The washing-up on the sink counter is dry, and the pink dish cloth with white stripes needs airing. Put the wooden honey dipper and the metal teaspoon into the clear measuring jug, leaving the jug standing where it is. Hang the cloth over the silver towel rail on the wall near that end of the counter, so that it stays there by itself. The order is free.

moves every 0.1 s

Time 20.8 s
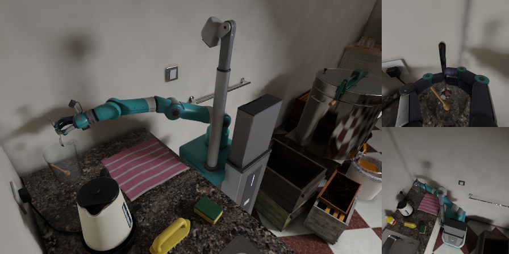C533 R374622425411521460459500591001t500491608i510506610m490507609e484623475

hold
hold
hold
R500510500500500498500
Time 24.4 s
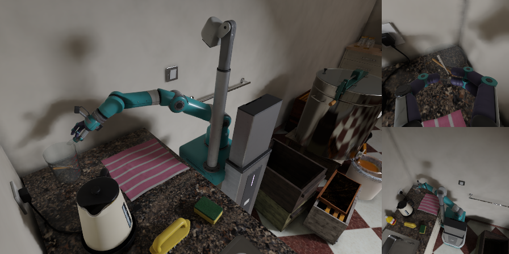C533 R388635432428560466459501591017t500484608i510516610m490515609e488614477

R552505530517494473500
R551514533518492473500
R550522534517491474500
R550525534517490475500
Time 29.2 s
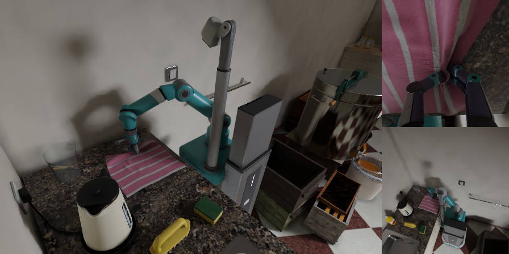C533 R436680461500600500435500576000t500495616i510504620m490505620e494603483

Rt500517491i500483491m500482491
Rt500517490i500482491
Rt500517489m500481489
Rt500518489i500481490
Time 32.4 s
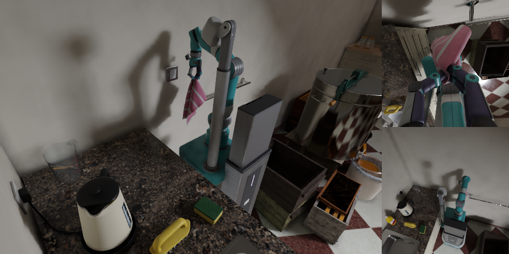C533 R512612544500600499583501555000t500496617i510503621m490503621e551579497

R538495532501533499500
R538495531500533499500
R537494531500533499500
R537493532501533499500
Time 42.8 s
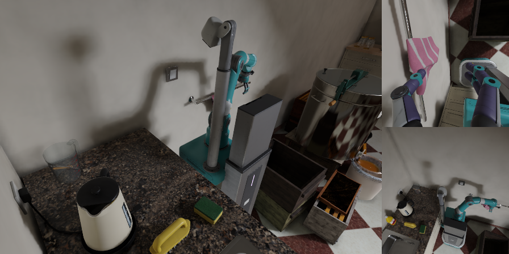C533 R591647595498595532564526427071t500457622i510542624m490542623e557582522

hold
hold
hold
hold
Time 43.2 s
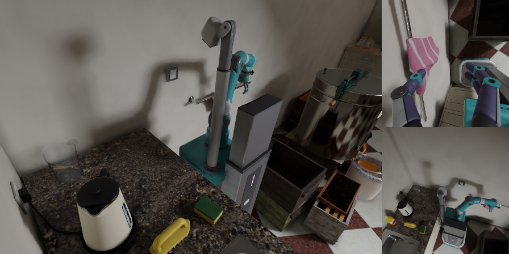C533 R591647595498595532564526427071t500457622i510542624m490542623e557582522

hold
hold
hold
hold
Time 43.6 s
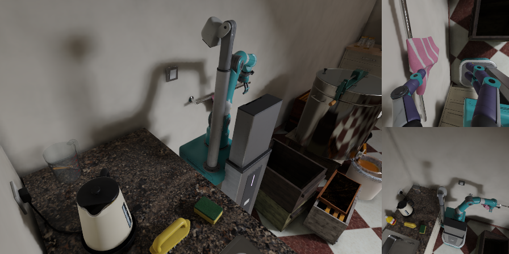C533 R591647595498595532564526427071t500457622i510542624m490542623e557582522

done
